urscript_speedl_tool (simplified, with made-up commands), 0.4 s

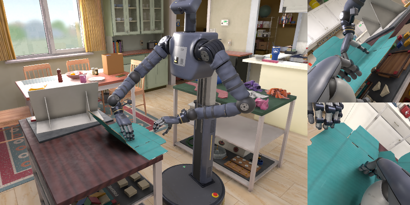R -175 634 1183, 1 100 -4, 62 -4 -79, 96, tips 14 -14 122, 21 104 125, 3 105 125, -13 105 122, -28 100 105. L 21 633 1219, -56 83 -9, 83 56 3, 49, tips 15 -15 124, 21 -79 126, 4 -79 125, -12 -80 122, -28 -82 109. Base. Camera 1468, -1 34 94, 100 2 0

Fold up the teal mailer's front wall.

right: speedl(in_tool([0.000, 0.000, 0.000, 0.00, 0.00, 0.00]), a=5)
right: rq_move(19)
right: set_thumb([0.002, -0.005, -0.001])
right: set_index([0.000, 0.000, 0.000])
right: set_middle([0.000, 0.000, 0.000])
right: set_ring([0.000, 0.000, 0.000])
right: set_little([0.000, 0.000, 0.000])
left: speedl(in_tool([0.010, -0.003, 0.031, 0.13, 0.11, -0.04]), a=5)
left: rq_move(124)
left: set_thumb([0.000, 0.000, 0.000])
left: set_index([0.000, 0.000, 0.000])
left: set_middle([0.000, 0.000, 0.000])
left: set_ring([0.000, 0.000, 0.000])
left: set_little([0.000, 0.000, 0.000])
set_base([0.000, 0.000, 0.000])
